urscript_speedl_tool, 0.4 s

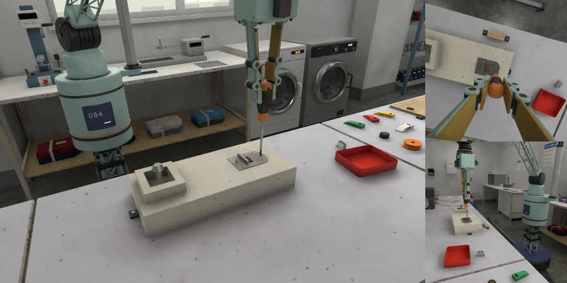R 114 211 685, 0 100 0, 85 0 53, 31. Camera 461, -2 45 89, 100 5 0

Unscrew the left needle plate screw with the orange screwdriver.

speedl(in_tool([0.002, -0.004, -0.004, 0.00, -0.01, 1.41]), a=5)
rq_move(253)
